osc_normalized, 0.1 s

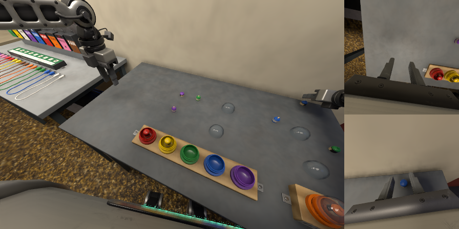R 644 -581 53, 76 -10 -64, -13 -99 0, 40. L 469 330 157, 0 0 -100, -30 -95 0, 40. Base. Head 10 51. Camera 115 13 430, 62 11 -77, 18 -98 0

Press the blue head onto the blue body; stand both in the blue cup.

[0.000, -0.001, -0.072, 0.000, 0.000, 0.000, 0.27, 0.000, 0.000, 0.000, 0.000, 0.000, 0.000, 0.28, 0.000, 0.000, 0.000, 0.000, 0.000]
